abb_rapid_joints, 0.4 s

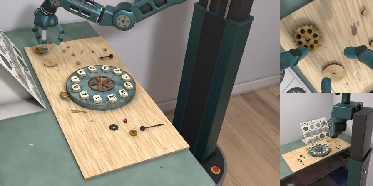R joints 49 47 62 -17 -74 -154, 446 -467 67, -1 2 -100, -26 97 2, 67, tips 0 -43 153, 36 21 152, -36 21 152. Torso joints 619. Base. Camera 1219 749 889, -61 -53 -60, -70 71 9
MoveAbsJ [49.0,47.1,62.0,-17.0,-73.8,-154.3], vmax, fine, tool0;
g_MoveTo 66.7;
Set_thumb [0.0,-42.5,152.6];
Set_index [35.6,20.6,151.7];
Set_middle [-35.8,20.7,151.9];
Set_torso [618.9];
Set_base [0.0,0.0,0.0];

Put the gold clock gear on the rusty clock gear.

MoveAbsJ [51.3,56.4,37.1,-19.4,-57.7,-149.3], vmax, fine, tool0;
g_MoveTo 70.8;
Set_thumb [0.0,-43.6,152.8];
Set_index [38.0,21.2,151.9];
Set_middle [-37.9,22.2,152.1];
